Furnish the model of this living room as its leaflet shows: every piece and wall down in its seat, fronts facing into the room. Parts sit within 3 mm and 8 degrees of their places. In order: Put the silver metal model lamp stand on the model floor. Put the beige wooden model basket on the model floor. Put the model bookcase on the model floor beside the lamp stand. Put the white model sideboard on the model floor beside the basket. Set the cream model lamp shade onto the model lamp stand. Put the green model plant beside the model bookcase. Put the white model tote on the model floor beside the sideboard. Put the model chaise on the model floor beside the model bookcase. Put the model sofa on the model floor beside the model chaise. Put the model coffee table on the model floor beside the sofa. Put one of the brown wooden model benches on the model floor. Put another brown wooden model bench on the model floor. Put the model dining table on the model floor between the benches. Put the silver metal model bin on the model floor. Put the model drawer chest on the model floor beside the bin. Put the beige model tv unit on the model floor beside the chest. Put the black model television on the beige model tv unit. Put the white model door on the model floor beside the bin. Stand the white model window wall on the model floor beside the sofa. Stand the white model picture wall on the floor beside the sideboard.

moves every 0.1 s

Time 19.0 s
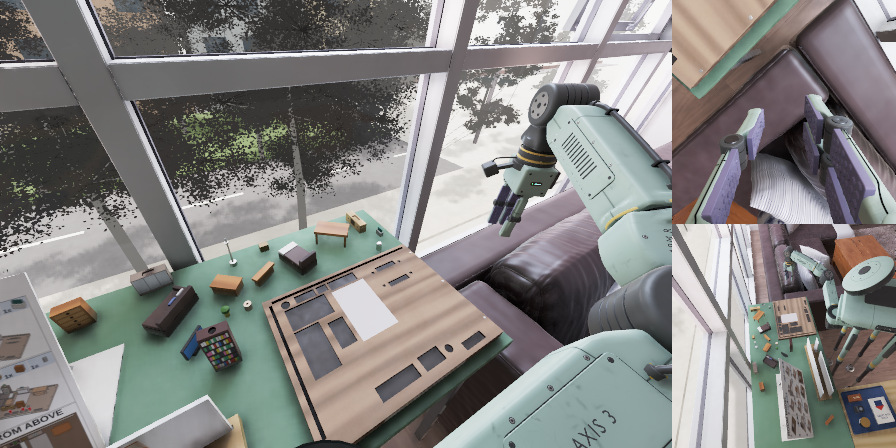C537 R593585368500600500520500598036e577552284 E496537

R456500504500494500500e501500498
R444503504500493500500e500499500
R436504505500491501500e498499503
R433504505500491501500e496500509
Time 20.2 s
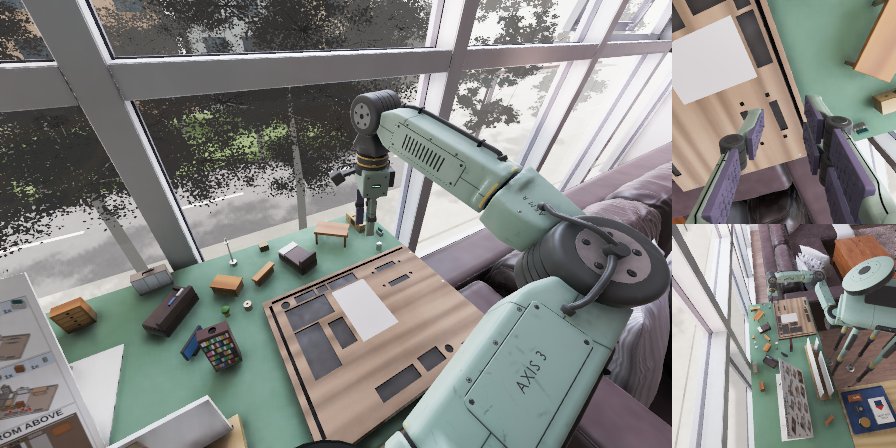C537 R514589374501600500483500599036e565550303 E496537

R432505505500490501500e469498533
R432505505500490500500e465498533
R431505505500491501500e461501534
R431504505500491501500e458500531
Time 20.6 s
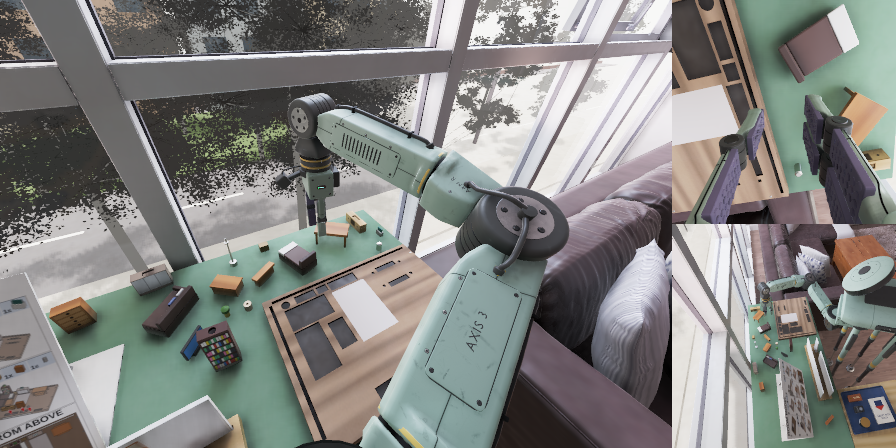C537 R486591376500600499470501595036e550549316 E496537

R432505505500491501500e455499529
R432504505501491501500
R431504505501490501500
R434504505501491500500e447502522
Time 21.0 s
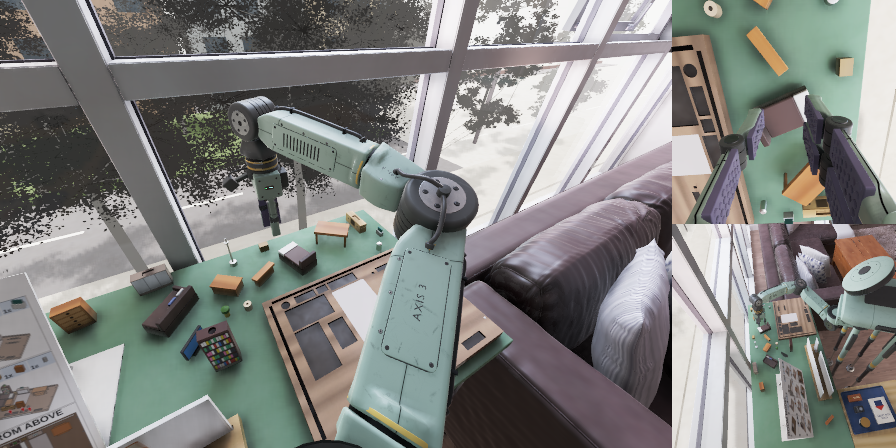C537 R458593378500600499457501591036e530550328 E496537

R437504505500492500500e448501516
R445503504501493501500
R452504504501493501500
R463505504501494500500
